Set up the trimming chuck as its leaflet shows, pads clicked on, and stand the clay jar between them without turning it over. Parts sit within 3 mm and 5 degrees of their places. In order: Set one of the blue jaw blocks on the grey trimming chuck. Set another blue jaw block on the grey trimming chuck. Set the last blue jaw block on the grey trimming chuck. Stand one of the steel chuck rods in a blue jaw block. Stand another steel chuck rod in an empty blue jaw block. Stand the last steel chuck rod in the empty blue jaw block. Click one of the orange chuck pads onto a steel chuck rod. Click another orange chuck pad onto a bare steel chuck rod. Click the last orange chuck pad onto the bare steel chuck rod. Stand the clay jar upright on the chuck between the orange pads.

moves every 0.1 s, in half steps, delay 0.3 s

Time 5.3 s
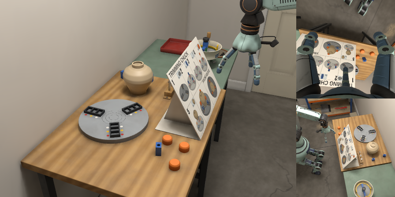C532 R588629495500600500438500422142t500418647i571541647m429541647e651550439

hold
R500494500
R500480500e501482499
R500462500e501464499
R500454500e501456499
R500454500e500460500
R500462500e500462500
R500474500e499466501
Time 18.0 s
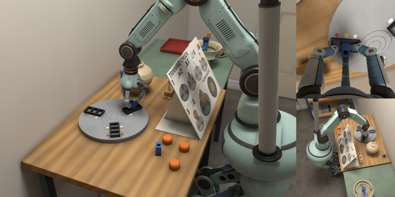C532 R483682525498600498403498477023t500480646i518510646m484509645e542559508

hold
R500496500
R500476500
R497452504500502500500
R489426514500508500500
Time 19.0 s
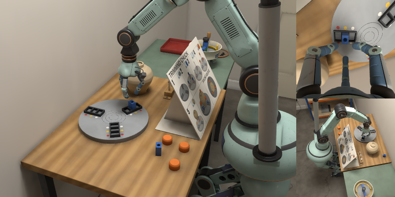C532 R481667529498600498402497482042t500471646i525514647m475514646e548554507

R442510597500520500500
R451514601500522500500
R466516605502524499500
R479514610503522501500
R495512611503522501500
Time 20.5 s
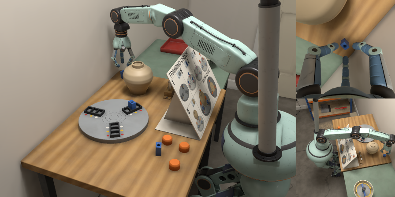C532 R469673606500600499407500537042t500471646i525514647m475514646e532603547

hold
R500516500501516502500
R500534500501532502500
R500542500501530502500
R500540500500520500500
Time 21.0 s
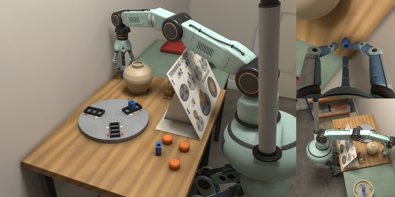C532 R469677608501600500408501539042t500471646i525514647m475514646e531606549

R500528500500510500500
R500518500t500505500i495497500m504498500
R502512499t500511500i490494500m510495500
R500506500t500511500i489494500m510495500
Rt500512500i490494500m510494500
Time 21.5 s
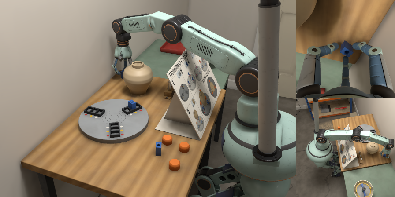C532 R469686608500600500418500558042t500471646i525514647m475514646e531608549

Rt500501499i497498498m502499499
Rt500504497i492496495m507496496
R500502500t500508495i486492491m513493492
Rt500511494i484492491m515492491
Rt500510495
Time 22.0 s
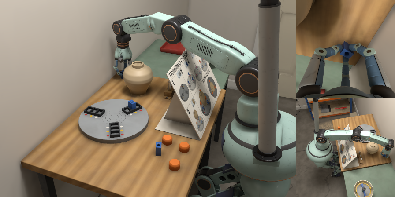C532 R469687608500600500418499558022t500482647i517509648m483510648e531608549

hold
Rt500509496
Rm514494493
hold
R500496500
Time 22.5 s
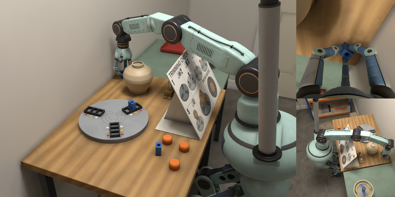C532 R469687608500600500418499558019t500483645i516508646m484508645e531608549

R499478498500498500500
R497456493500494500500
R491434476500490500500
R485422454500488500500
R476430432500488500500
R471450412500486500500
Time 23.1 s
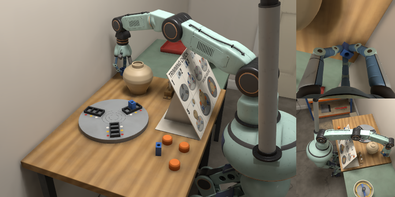C532 R469681607499600500417499555019t500483645i516508646m484509645e531606548

R466470401500484500500
R464482397499482498500
R467492398499482498500
R468498396498480501500
R474500395498480501500
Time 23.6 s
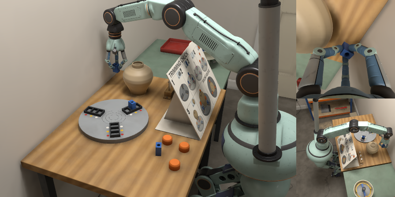C532 R461667585499600501410499544019t500483645i516508646m484509645e530588536

R480500394500480500500
R488500391500480500500
R494500390500478500500
R501500391497478499500
R508498392497478499500i484494492m515495493
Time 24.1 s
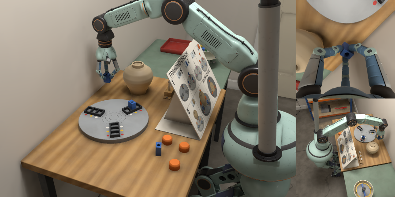C532 R454667557499600501403499526019t500483645i516508646m484509645e529579522

R515498393500480500500
R523500396500480500500
R530500395498480501500
R534502395497482499500
R537504396499484498500
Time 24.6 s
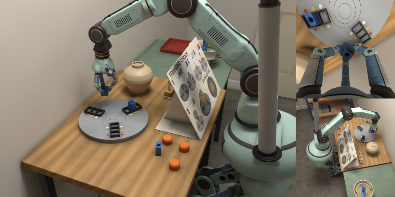C532 R456667527499600501400499506019t500483645i516508646m484509645e532569509

R538508398499484498500
R535516401500484500500
R532526409500486500500
R523534433497488499500
R513536463497490499500
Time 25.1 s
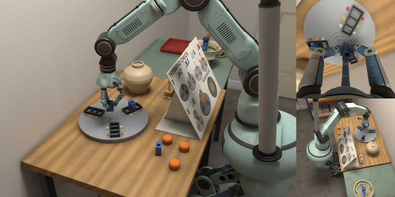C532 R465668499499600500401499490019t500483645i516508646m484509645e538560497

R505524487
R503508496500498500500
hold
hold
R498510501
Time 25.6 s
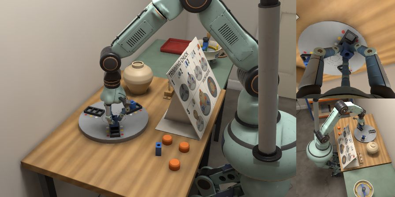C532 R469676487500600500402500481019t500483645i516508646m484509645e538560492

R496518502
R498522501
R500522500
R500522500
R500518500
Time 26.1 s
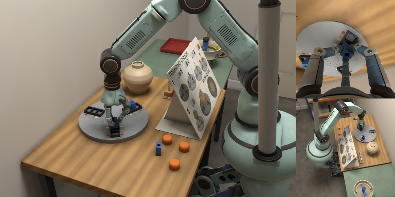C532 R469678487499600500402499481019t500483645i516508646m484509645e537561492

R500512500
hold
hold
Rt500506498i487496494m512496495
R500498500t500502499i496498498m504499498
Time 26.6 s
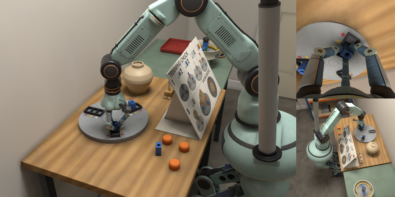C532 R469683487500600500402500481019t500483645i516508646m484509645e534563492

Rt500499500i501500500m499500500
R500498500t500497500i503501500m497502500
Rt500495500i504502500m496502500
Rt500490501i508506500m492505500
Ri507505500
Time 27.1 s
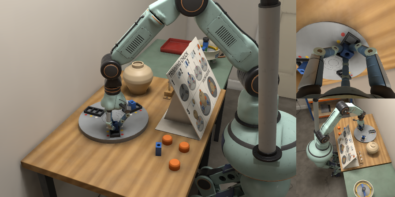C532 R469682487499600500402499481022t500482645i517509646m483510646e534563492

Rm495503501
R500496500
R500480500i500501500
R504464498500498500500
R519450489500494500500
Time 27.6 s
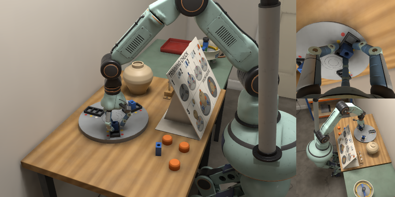C532 R469682487499600500402499481041t500472646i525514646m475514646e534563492

R537446476500492500500
R557456462500490500500
R574472451499488498500
R581490448499486498500
R585500446499486498500
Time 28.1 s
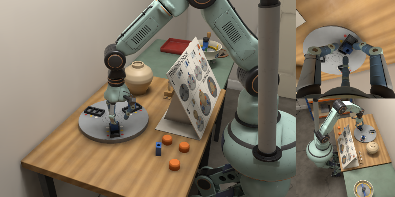C532 R474671483499600500403499477042t500472646i525515646m474515647e542557491

R583506447499486498500
R581510448499486498500
R581516448499486498500
R574522451499488498500
R552528466499490498500
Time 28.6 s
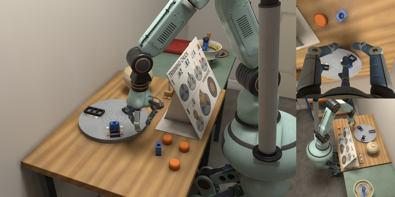C532 R497670469499600500407500464042t500471646i525515646m475514647e555548488

R531530481499490498500
R514520491
hold
hold
hold
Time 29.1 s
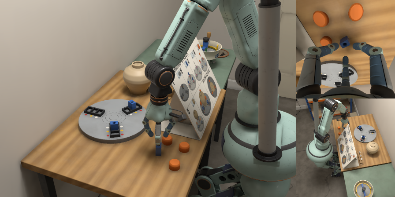C532 R511676459500600500411500455042t500471646i525515646m475514647e559546485

R499518498500502500500
R499536498
R500542500500502500500
R500538500
R500530500
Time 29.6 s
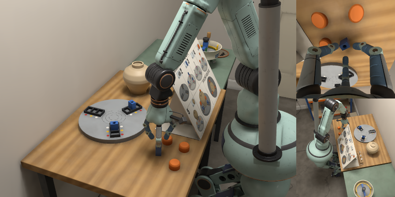C532 R511679459500600500410500455042t500471646i525515646m475514647e557547484

R500520500t500505500i496497500m505497500
R500510500t500511500i491494500m511494500
R500506500t500511501i491494501
Rt500511500i490494500m511494499
Rt500499500i496498500m501499500
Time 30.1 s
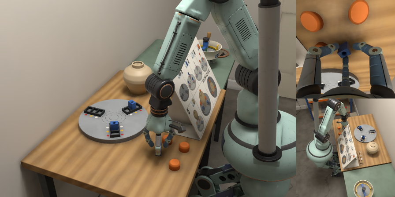C532 R511687459500600500410500456038t500474646i524514646m476513647e551551482

Rt500498499i495497499
Rt500507497i494497497m507495496
Rt500514495i489494494m514491493
Rt500516494i488493493m517490491
Rt500511496i491494495m513491493
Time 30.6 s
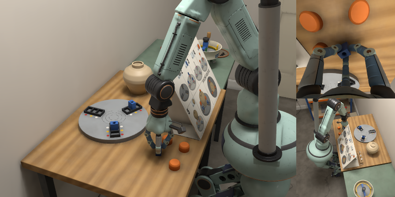C532 R511688459500600500410500456022t500479647i515508647m482510648e550551482

Rm513490493
hold
hold
R497480504501502502500
R491460513501504502500
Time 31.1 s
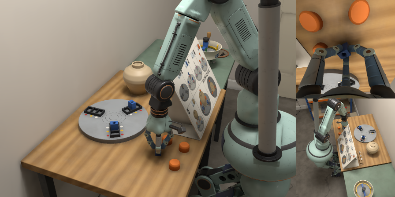C532 R511688459500600500410500456018t500483647i513508646m484511647e550551482

R475452536500506500500
R457454558499506498500t500511495m512489493
R442464574500508500500
R439476580500508500500i490494495
R435484582500510500500t500513494i489493494m514488492
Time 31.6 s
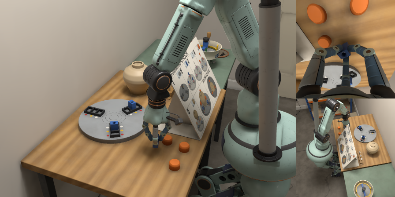C532 R507679464500600500409500459018t500483647i514508646m485510647e555548485

R433488578503510501500t500514493i487492492m516487490
R429488578503510501500t500515493m516486490
R425488576501510502500
R423490570500512500500
R418488566502512499500
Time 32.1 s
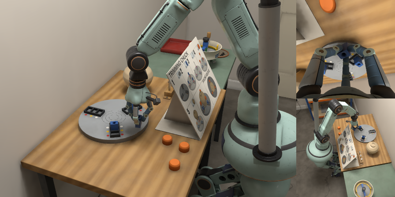C532 R490674486500600500406500467018t500483647i513508646m484510647e552550492

R414488561503510501500
R413490555501510502500
R410492552501510502500
R409496550501510502500
R410506548501510502500
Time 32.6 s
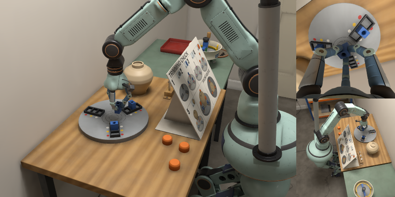C532 R468670504500600500403500476018t500483647i513508646m484510647e541558498

R418518542501508502500
R443528529501506502500
R468534517501506502500
R487522506t499513494i491494495m514487491
Rt499511495i494496497m512488493
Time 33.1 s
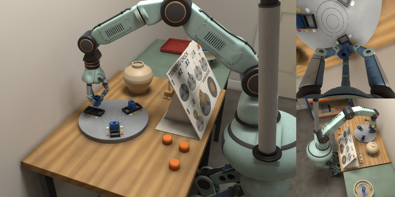C532 R445672517500600499401500485018t500483647i513508646m484510647e525575503

Rt499511495
Rt499512495
R499502498t499512495
R498508496505500497500
R497514495510500493500
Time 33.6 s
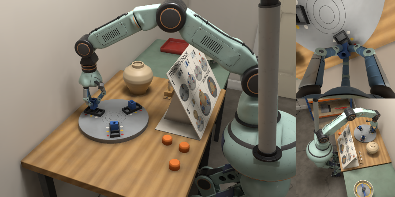C532 R443676518500600500401500487018t500483647i513508646m484510647e522580505

R498518496
R500522500
R501522502
R500518500
R500512500
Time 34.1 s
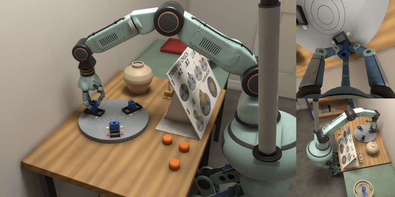C532 R442679518503600504401503487018t500483647i513508646m484510647e520583503

Rt499512494i495496497m513487492
R502502499t499513494i494495497m513487491
Rt499514493i492494496m515486490
Rt499511495i493495497m512489493
R500500500t500504498i498498499m504496498
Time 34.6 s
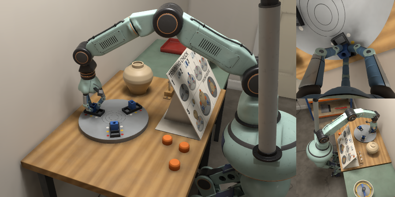C532 R443682518503600504401503487018t500483647i513508646m484510647e519584503

Rt500499500i501501500m499501500
R500498500t500497500i503502500m497502500
Rt500495500i505503500m496502500
Rt500488499i511506500m490505499
Rt500490500m492503500
Rt500494500m495502500
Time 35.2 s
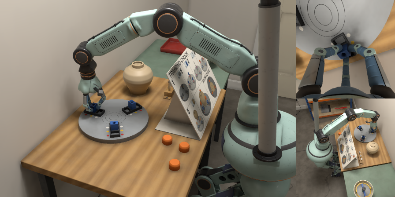C532 R443682518503600504401503487022t500481647i515509646m482512647e519584503

hold
R500496500
R503478501500502500500
R508458503500504500500
R534446510500506500500
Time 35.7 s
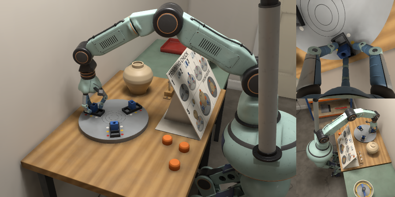C532 R443682518503600504401503487043t500470647i525515646m475515647e519584503

R564446518500510500500t500506500i497498501m505497500
R588456527500514500500
R598470528500514500500m505497500
R603478530498516501500t500502499i498499499m502499499
R604484532498518501500t500505498i493496497m507496497
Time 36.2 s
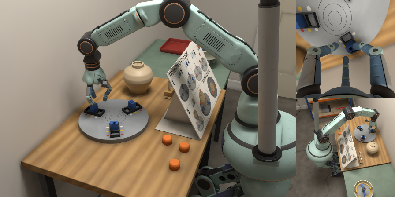C532 R450671520502600504400503492042t500472647i525515646m475515647e526574504

R607486538499520498500t500501500i497498500m501499500
R601488540499520498500
R598488546500520500500t500498501
R597488554500520500500
R592488562499522498500
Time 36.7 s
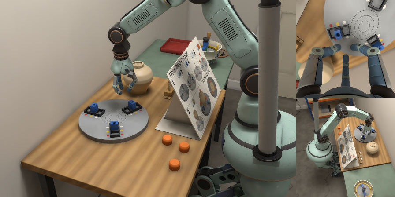C532 R478665528502600503400501508026t500479646i519511645m483510645e546555506

R586488569499522498500
R581488577500520500500
R576488581500522500500
R570488586500522500500
R565490589500520500500
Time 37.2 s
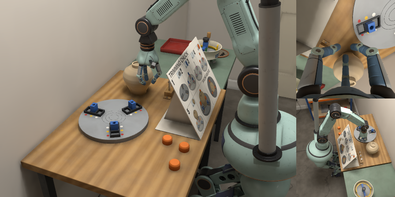C532 R504662543501600502404501527029t500477647i520511647m481511647e562547507

R563494594500518500500
R561498595499516498500
R560506593499516498500
R556516584500516500500
R541528562502514499500
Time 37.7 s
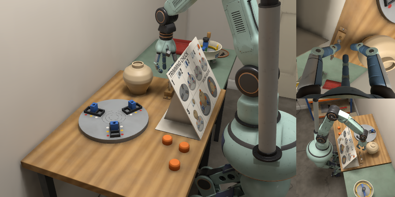C532 R523660566500600500411500545029t500477647i520511647m481511647e567546512

R524534537502510499500
R510524515502506499500
hold
hold
hold
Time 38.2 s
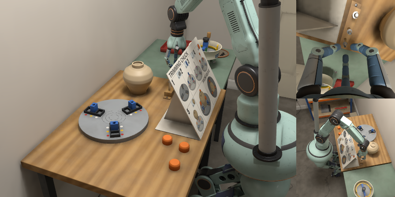C532 R535665585500600499417501556029t500477647i520511647m481511647e567550524

R497522499
R497544499
R499552498
R501548497
R500538500
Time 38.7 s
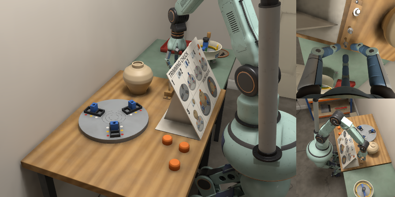C532 R536667585500600500418500557029t500477647i520511647m481511647e566551525

R500524500t500506500i494497500m505497500
R500514500t500504500i498499499m502499499
R500506500t500505498i493496497m507496497
R500502500t500505500i495497500m505497500
Ri497498501m503498501
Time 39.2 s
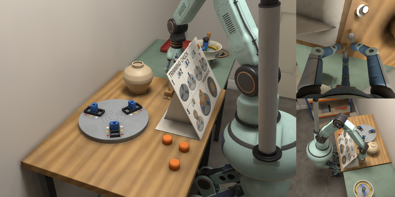C532 R535679585500600500418500557028t500478647i519511647m481511647e563555530

Ri498499501m502499501
Rt500504500i496498500m504498500
Rt500503499i496497498m504498498
Rt500503500i497498500m503499500
Rt500503499i496498498m503498498
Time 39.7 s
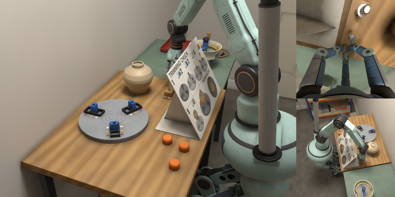C532 R535680585500600500418500557014t500485647i513508647m487507647e562556531

Rt500506497i493496496m507496496
Rt500508496i490494494m510494494
hold
R500496500
R500478500
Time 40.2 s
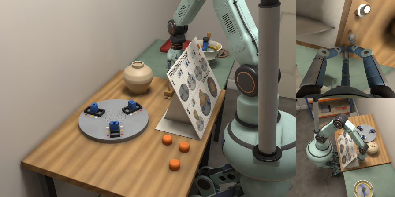C532 R535680585500600500418500557007t500489646i510506646m490506646e562556531

R500454500
R496424497
R490402494
R477396484
R463406473
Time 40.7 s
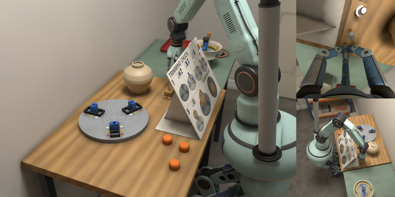C532 R535675585500600500418500557005t500489646i509505646m491505645e564554528

R446420462
R430434451
R419454441
R414472437
R413484435
